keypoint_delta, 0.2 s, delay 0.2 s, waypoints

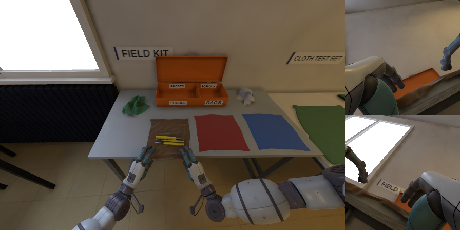R 64 640 313, -40 36 84, -16 -93 32, 77, tips 21 9 153, 30 106 155, 6 107 154. L -116 634 317, 41 34 85, -14 94 -31, 73, tips 21 -12 153, 30 -104 155, 6 -106 154. Base. Head 0 45. Camera 1448, 0 71 71, 100 0 0

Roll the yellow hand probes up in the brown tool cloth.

R502498505497486507503506497t500507500i500494500m500494500 L498494500502490504498510496t500494500i500506500m500506500 B500500500
